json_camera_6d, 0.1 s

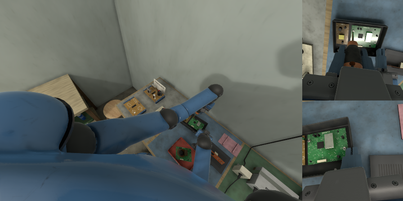R 402 243 774, 44 -1 90, 75 54 -37, 2. L 353 72 740, 0 56 83, 70 59 -40, 33. Base. Camera 1622, 0 -56 -83
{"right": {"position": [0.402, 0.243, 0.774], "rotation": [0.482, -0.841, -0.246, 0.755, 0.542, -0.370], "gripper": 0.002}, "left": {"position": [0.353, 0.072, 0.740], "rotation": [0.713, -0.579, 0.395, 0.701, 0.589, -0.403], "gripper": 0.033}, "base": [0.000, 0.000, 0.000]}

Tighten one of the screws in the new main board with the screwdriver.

{"right": {"position": [0.401, 0.243, 0.774], "rotation": [0.484, -0.841, -0.243, 0.755, 0.542, -0.370], "gripper": 0.000}, "left": {"position": [0.355, 0.072, 0.739], "rotation": [0.309, -0.785, 0.536, 0.951, 0.255, -0.175], "gripper": 0.023}, "base": [0.000, 0.000, 0.000]}
